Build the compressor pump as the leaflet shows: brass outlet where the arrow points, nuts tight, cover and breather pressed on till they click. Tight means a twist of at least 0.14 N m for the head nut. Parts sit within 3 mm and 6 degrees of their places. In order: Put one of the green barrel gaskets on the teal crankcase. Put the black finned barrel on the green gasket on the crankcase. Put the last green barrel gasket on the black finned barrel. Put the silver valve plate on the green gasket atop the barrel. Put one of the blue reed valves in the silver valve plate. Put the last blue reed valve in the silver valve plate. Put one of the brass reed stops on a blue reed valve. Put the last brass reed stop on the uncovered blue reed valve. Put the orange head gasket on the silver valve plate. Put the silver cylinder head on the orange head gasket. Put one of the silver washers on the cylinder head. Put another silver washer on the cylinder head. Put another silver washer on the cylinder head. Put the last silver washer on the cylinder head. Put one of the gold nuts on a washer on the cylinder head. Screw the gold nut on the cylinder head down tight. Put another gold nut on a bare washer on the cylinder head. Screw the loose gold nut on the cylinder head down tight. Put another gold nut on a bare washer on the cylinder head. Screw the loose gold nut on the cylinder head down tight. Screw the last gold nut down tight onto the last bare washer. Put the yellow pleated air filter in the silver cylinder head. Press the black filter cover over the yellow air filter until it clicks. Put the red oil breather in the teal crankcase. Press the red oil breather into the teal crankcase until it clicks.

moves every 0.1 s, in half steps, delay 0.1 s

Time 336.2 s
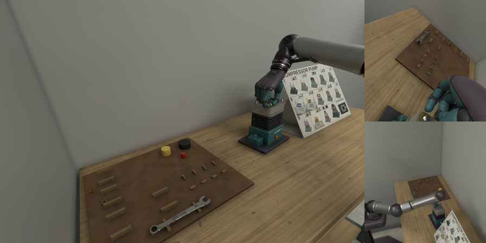C523 R577562407500600500416500446008t518531606i518563608m507544574r490540566l479540559e637528349

hold
Rt499505500i501495500
hold
Ri500495500
Rt499498500i500499500
Rt500508495i502491495m500500499r500500499l500500499
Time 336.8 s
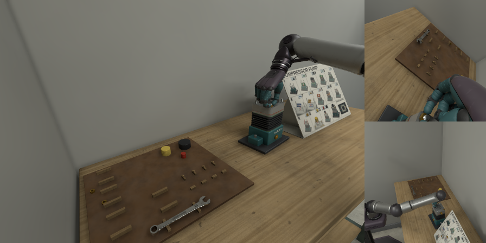C523 R577562407500600500416500446003t518533607i518559608m507544574r490540566l479540559e637528349

Rt502518489i504483488m500500497r500500497l500500498
Rt503525484i505478483l501500497
Rt502523485i504479484m500500497r500500497
R499498496500508500500t502524484i505477483m500500497r500500497l501501498
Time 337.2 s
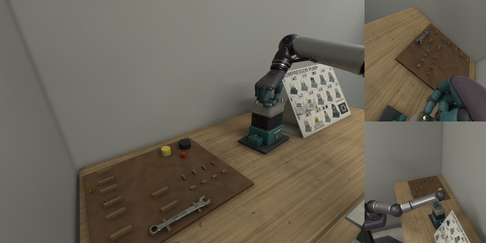C523 R577562407500600500416500446002t518534606i518558608m507544571r490540563l479540557e637528349

R499500496498522500500t503525483i506476482m500500497r500500497l500500498e523502491
R499500496500536500500m500500497r500500497l500500498
R500500498500542500500t503525482m500500497r500500497l500500498
R498500498500546500500
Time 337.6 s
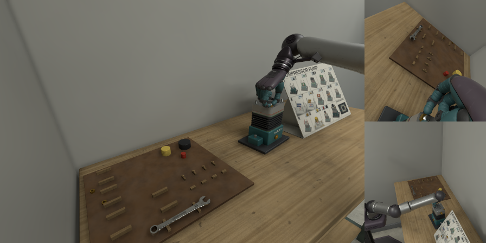C523 R577562407500600500410500457002t517534607i518558609m507544567r490540559l479540554e640528348

R500500500500546502500i506476481m500500497r500501498l500501498
R500500500500546502500
R500500500500546502500
R500502498500546500500m500501498r499501499l500501499
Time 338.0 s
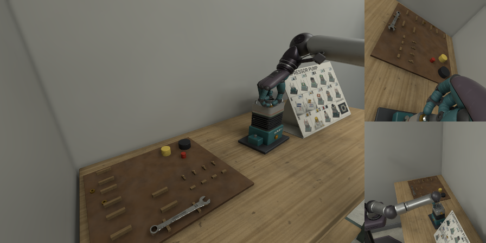C523 R577562407500600500402500482002t516534607i518558608m507544564r491541557l479541552e647524342

R500502498500546500500t506524484i505479484e531476464
R500502498500542500500t507526482i506477482r499502499
R501500496500538500500
R501500496502534500500
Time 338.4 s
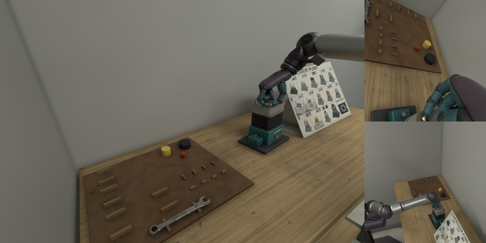C523 R577562408499600499401500511002t515534607i518557608m507545562r490542556l478542551e653519335

R501500496502532500500
R501500496500530500500
R501502496500530500500
R501500496500530500500
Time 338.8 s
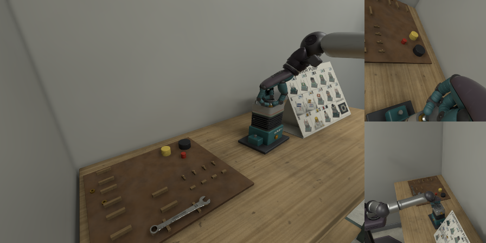C523 R577562408500600500404500526002t515534607i518557608m507545562r490543556l478542551e654515331

R501500496500532500500
R501500496500532500500
R501500496500532500500
R501502496500530500500e494470475
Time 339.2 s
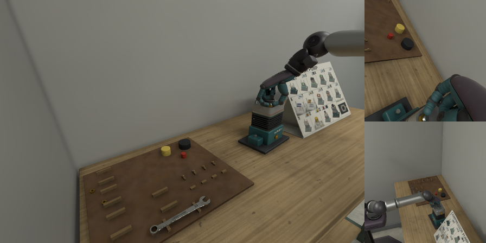C523 R577562408499600500410499543002t514534607i518557608m507545562r490543556l478542551e654510327

R501502496500530498500
R501502496500530498500
R501500496500532498500
R501500496500532500500
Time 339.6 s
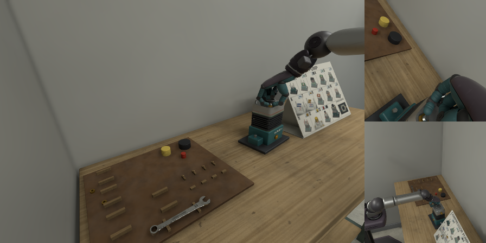C523 R578562408500600500420500560002t515534607i518557608m507545562r490543556l478542551e651503321

R501500496500532500500t508526481
R501500496502530500500
R499500496502530500500
R499500496500530500500e472468475
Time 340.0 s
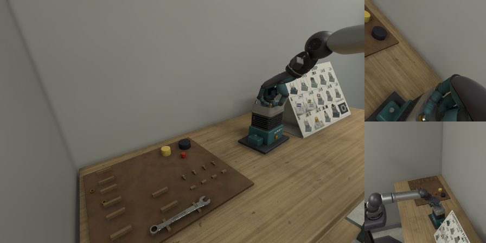C523 R578562408499600500431500572002t515534607i518557608m507545562r490543556l478542551e648498318

R499500496500532500500
R501500496500532500500
R499500494500532498500
R499500494500530498500
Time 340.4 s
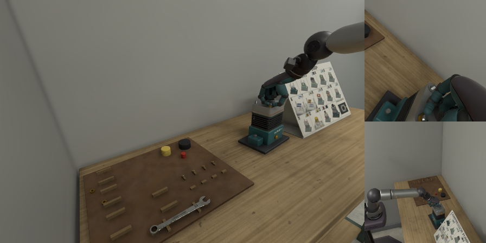C523 R578562408499600500445499584002t516534607i518557608m507545562r490543556l478542551e643493314

R499500494500530498500
R499500494500526500500
hold
hold
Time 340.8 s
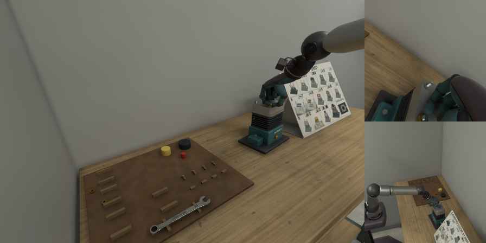C523 R578562408499600500459500591002t516534607i518557608m507545562r490543556l478542551e636488310

hold
hold
Rt505514492i503488493
Rt499500500i500499500
Rt498498500i498502500
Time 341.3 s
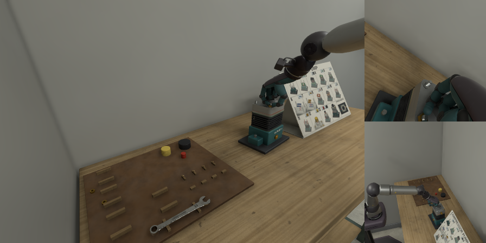C523 R579561408499600500461500592001t517535607i523557609m507545562r490543556l478542551e635487309

Rt499495501i496504500
Rt501495500i499505500
Ri499504500
Rt501500499m500499505r500498503l500500502
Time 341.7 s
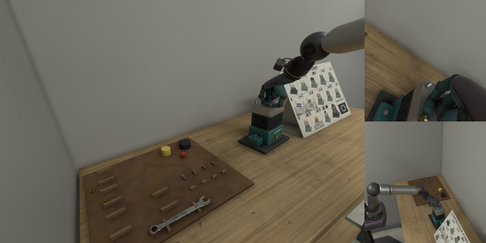C523 R578562407499600500461500592008t516530607i519562609m507545562r490543556l478542551e635487309

Rt501501500m500499506r500498506l501498505
Ri499500499m500500506r500498506l500499503
Rm499500506r500500502l501498505
Rm499500505r500500502
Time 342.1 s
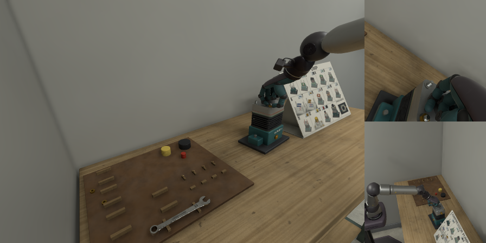C523 R578562407500600500461500592008t517530607i518563608m507544569r490540562l478540555e635487309

Rm500499504r500500502
Rm500500502r500499503l500500502
Rr500500502
Rm500500501r500500502
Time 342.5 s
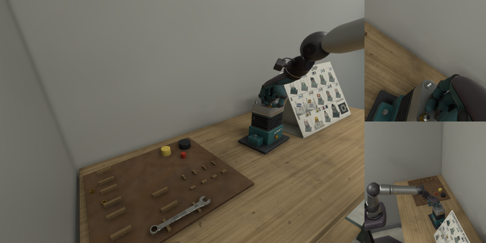C523 R578562407500600500461500592008t517530607i518563608m506543574r490540565l478539559e635487309

hold
R500498498500496500500
R500498498500474500500
R502498498502450498500e570550538
R502498500502430500500
R502498500502422500500
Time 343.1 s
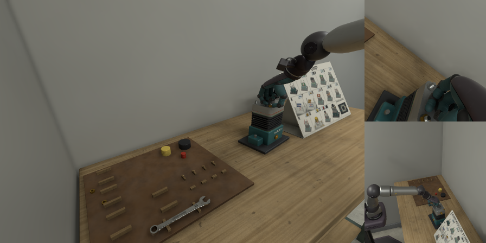C523 R577562407500600500450500587008t517530607i518563608m506543574r490540566l478539559e639490312

R500498500500420502500
R500500498500420500500
R498500498500420500500
R497500497500422500500
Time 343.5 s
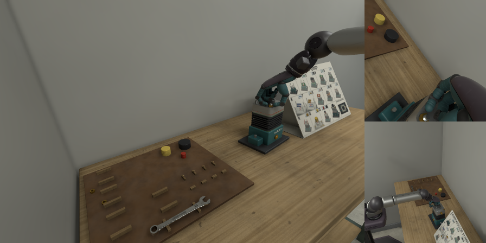C523 R578562408500600501417500556008t517530607i518563608m506543574r490540566l478539559e653505322

R498498498500422500500
R499498496498426500500
R499498496498446500500
hold
